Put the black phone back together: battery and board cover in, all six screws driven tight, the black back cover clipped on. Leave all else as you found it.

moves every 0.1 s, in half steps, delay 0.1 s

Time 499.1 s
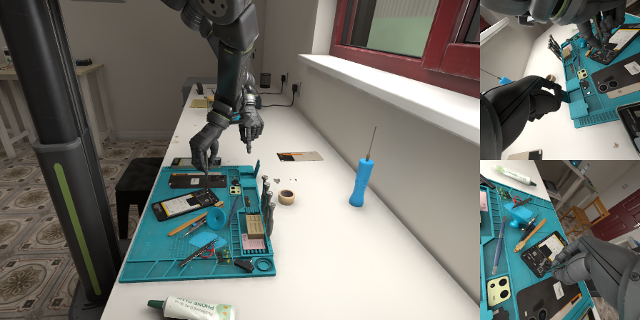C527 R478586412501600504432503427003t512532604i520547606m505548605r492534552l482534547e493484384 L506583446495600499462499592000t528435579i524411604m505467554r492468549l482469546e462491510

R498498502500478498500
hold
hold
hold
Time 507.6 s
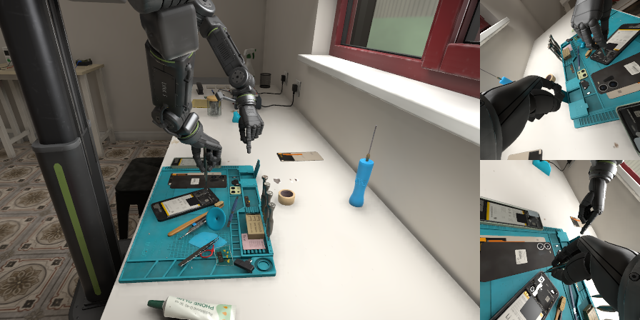C527 R477586411499600497563503578003t512532604i520547606m505548605r492534552l482534547e474482350 L505583446495600499462499592000t528435579i524411604m505467554r492468549l482469546e462491510

R500498500500420500500
R500498500500410500500
R500498500498400500500
R500500500498388500500
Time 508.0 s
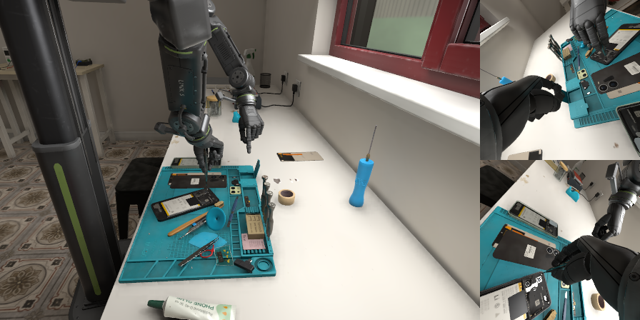C527 R478586411501600497520503598003t512532604i520547606m505548605r492534552l482534547e477478351 L505583446495600499462499592000t528435579i524411604m505467554r492468549l482469546e462491510

R500500500498378500500e506510513
R500500498498370500500
R500498498500366500500e529516545
R500498500500362502500
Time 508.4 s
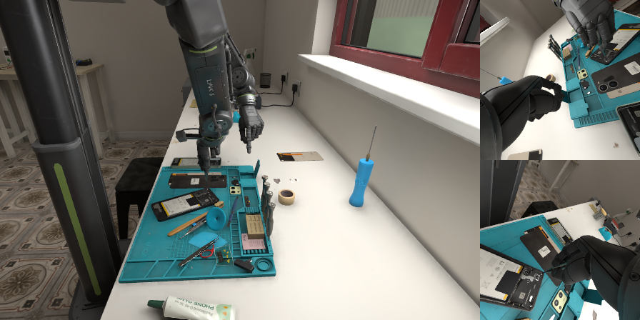C527 R478586411504600498452504588003t512532604i520547606m505548605r492534552l482534547e479480354 L506583446495600499462499592000t528435579i524411604m505467554r492468549l482469546e462491510

R501498504500362502500
R499498504500362502500e551512587
R499498504500368500500
R499498504498374500500
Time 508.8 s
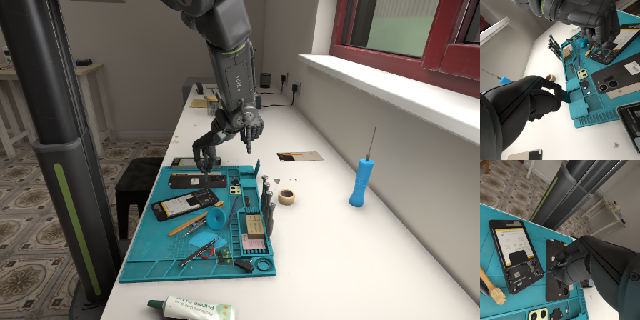C527 R478586411504600501405503530003t512532604i520547606m505548605r492534552l482534547e486482366 L506583447495600499462499592000t528435579i524411604m505467554r492468549l482469546e462491510

R499498504498384500500e529512573
R499498506498394500500
R497498506498404500500
R497498506500414500500e507514544
